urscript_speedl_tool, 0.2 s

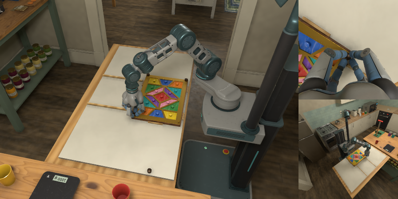R -83 991 923, 0 100 0, -93 0 37, 16, tips 0 -18 158, 17 0 158, 0 17 158, -18 0 158. Base. Camera 1894, 0 70 72, 100 0 0

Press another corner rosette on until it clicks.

speedl(in_tool([0.000, 0.000, 0.000, 0.00, 0.00, 0.00]), a=5)
rq_move(238)
set_thumb([0.000, 0.006, -0.011])
set_index([-0.022, 0.000, -0.015])
set_middle([0.000, -0.022, -0.015])
set_ring([0.023, 0.000, -0.016])
set_base([0.000, 0.000, 0.00])
